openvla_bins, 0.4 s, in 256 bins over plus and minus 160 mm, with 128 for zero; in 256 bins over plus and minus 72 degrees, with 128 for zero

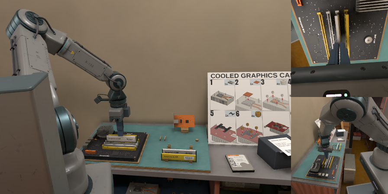R -103 149 1039, 6 95 32, 18 -32 93, 2. Base. Camera 547, -6 -95 -31

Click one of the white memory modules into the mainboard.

128 133 130 128 128 128 23 128 128 128
